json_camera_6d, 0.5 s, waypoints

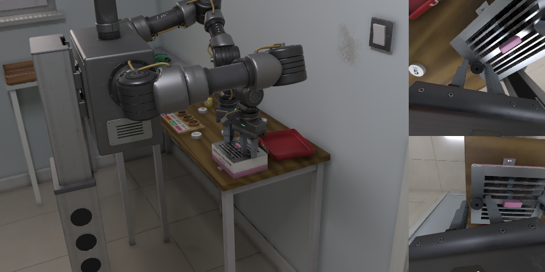R 147 54 1573, 5 90 43, -64 -30 70, 35. L 89 1 1689, 5 90 43, -44 41 -80, 35. Base. Camera 1592, -5 -90 -43
{"right": {"position": [0.147, 0.054, 1.573], "rotation": [-0.763, 0.314, -0.565, -0.645, -0.303, 0.702], "gripper": 0.035}, "left": {"position": [0.089, 0.001, 1.689], "rotation": [0.894, 0.153, -0.420, -0.444, 0.410, -0.797], "gripper": 0.035}, "base": [0.000, 0.000, 0.000]}

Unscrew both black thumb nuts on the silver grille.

{"right": {"position": [0.148, 0.054, 1.573], "rotation": [-0.763, 0.314, -0.565, -0.645, -0.303, 0.702], "gripper": 0.021}, "left": {"position": [0.089, 0.001, 1.689], "rotation": [0.898, 0.150, -0.413, -0.437, 0.411, -0.800], "gripper": 0.021}, "base": [0.000, 0.000, 0.000]}
